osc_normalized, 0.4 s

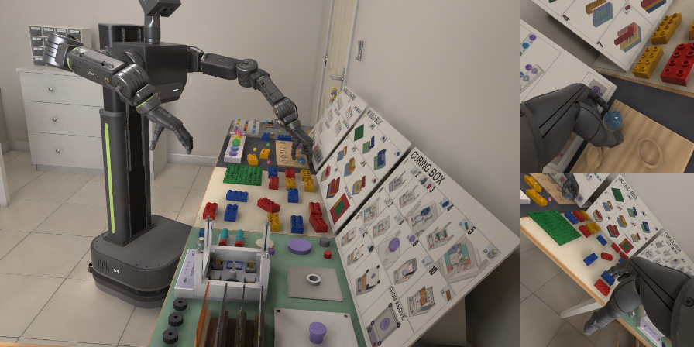R 519 -485 167, 0 0 -100, 87 49 0, 81, tips 13 -10 103, 18 89 104, 3 90 105, -11 90 102, -24 88 86. L 716 59 25, 0 0 -100, -100 -3 0, 31, tips 13 -9 105, 13 -69 105, 5 -37 62, -9 -34 55, -18 -33 50. Base. Camera 1171 -1316 515, -39 85 -36, 90 44 8

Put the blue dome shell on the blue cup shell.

[0.000, 0.000, 0.000, 0.000, 0.000, 0.000, -1.00, 0.000, 0.000, 0.000, 0.000, 0.000, 0.000, 0.000, 0.000, 0.000, 0.000, 0.000, 0.000, 0.000, 0.000, 0.000, -0.002, -0.004, 0.000, 0.000, 0.000, 0.000, 0.25, 0.000, 0.000, 0.000, 0.000, 0.000, 0.000, 0.000, 0.000, 0.000, 0.000, 0.000, 0.000, 0.000, 0.000, 0.000, 0.000, 0.000, 0.000]
